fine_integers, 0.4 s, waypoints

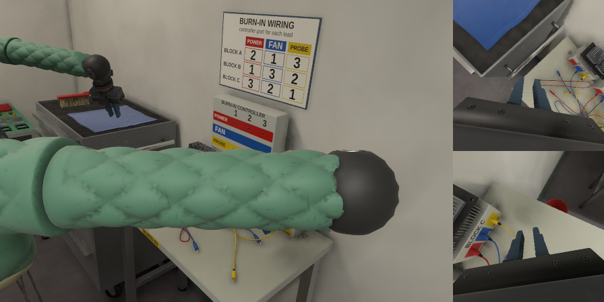R 730 -290 896, 37 -43 -83, -76 -65 0, 20. L 588 406 1089, 34 24 -91, 57 -82 0, 20. Base. Camera 69 -782 1476, 64 66 -39, 74 -67 6
72956,-29005,89555,25321,-11634,7846,1980,58819,40607,108927,-28118,-8848,-6196,1976,0,0,0

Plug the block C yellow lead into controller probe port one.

68939,-29482,89283,21511,-16253,6744,1980,58861,40613,108903,-28095,-8776,-6191,1976,5,-12,-2
